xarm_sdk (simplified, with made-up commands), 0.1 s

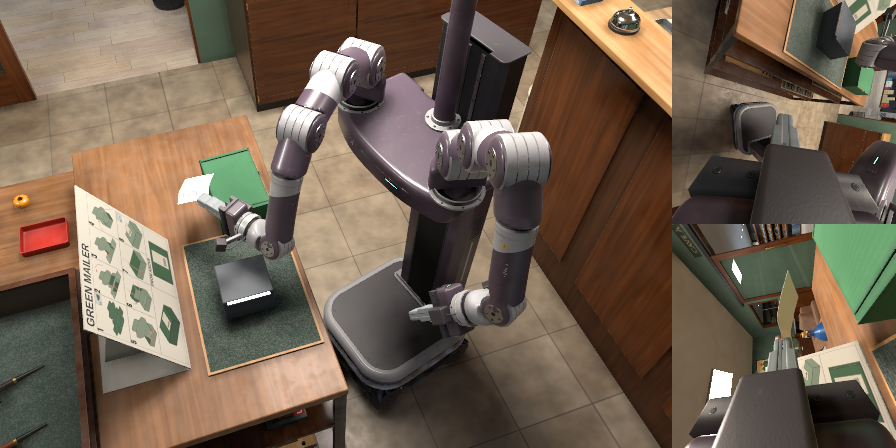R 525 -171 161, 35 -94 0, 0 -1 -100, 0. L 298 362 163, 29 -61 -74, -18 -79 58, 0. Base. Camera 806 804 1270, -35 -52 -78, -83 56 0
right.set_servo_cartesian([525.1, -171.4, 161.4, -89.7, -0.2, -159.6])
right.set_gripper_position(0)
left.set_servo_cartesian([297.8, 361.6, 162.7, 141.6, -19.8, 2.2])
left.set_gripper_position(0)
base.move(0.0, 0.0, 0.0)

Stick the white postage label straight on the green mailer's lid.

right.set_servo_cartesian([525.2, -172.4, 161.0, -89.6, -0.2, -159.6])
left.set_servo_cartesian([297.8, 360.5, 163.0, 141.6, -19.8, 2.2])
base.move(-3.1, -56.7, -4.8)
